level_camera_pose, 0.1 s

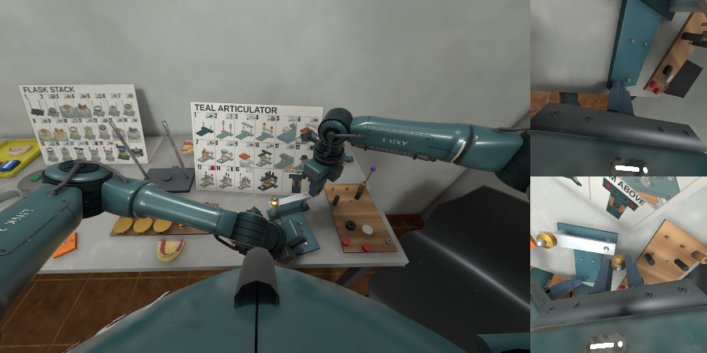R 149 432 357, 0 100 0, 75 0 66, 23. L 87 503 214, 56 81 18, 77 -59 25, 0. Base. Head -2 47. Camera 532, 0 73 69, 100 0 0
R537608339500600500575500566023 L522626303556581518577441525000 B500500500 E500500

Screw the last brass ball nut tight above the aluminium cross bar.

R531609340500600500569500572000 L522627303556581518577441525000
